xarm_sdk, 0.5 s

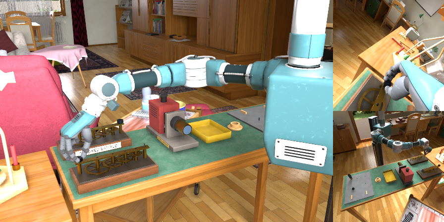R 633 131 94, -1 1 -100, 52 85 1, 13, tips 7 31 123, 23 55 124, 5 63 126, -10 43 56, -22 42 51. Base. Camera 8 810 553, 41 -85 -34, -90 -44 -1
arm.set_servo_cartesian([633.4, 131.5, 93.6, 179.7, -1.1, 148.6])
arm.set_gripper_position(112)
arm.move_thumb(7.0, 31.4, 122.9)
arm.move_index(23.3, 54.6, 123.6)
arm.move_middle(5.5, 63.4, 126.0)
arm.move_ring(-9.9, 42.6, 56.1)
arm.move_little(-21.8, 41.9, 50.6)
base.move(0.0, 0.0, 0.0)

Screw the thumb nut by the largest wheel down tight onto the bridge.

arm.set_servo_cartesian([635.6, 129.2, 93.8, 180.0, -0.9, 138.2])
arm.set_gripper_position(3)
arm.move_thumb(23.9, 65.7, 106.8)
arm.move_index(21.0, 44.3, 118.5)
arm.move_middle(5.0, 40.4, 114.4)
arm.move_ring(-10.1, 42.2, 55.6)
arm.move_little(-21.3, 41.5, 51.3)
base.move(0.0, -0.1, 0.0)
